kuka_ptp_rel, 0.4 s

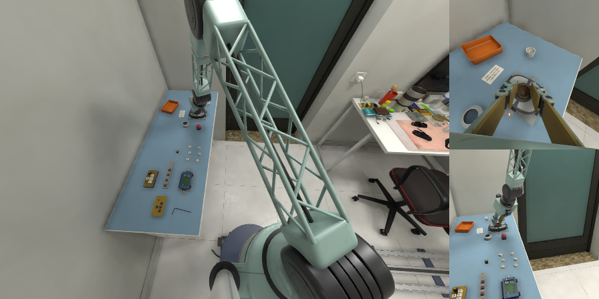R joints -27 61 95 1 -15 0, 948 477 60, 56 29 -78, 46 -89 0, 37. Torso joints 228. Camera 51 214 845, 56 3 -83, 5 -100 0

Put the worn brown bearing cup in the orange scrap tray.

PTP_REL {A1 0.00, A2 -0.44, A3 0.14, A4 0.03, A5 0.30, A6 -0.02}
GRIP(27.8)
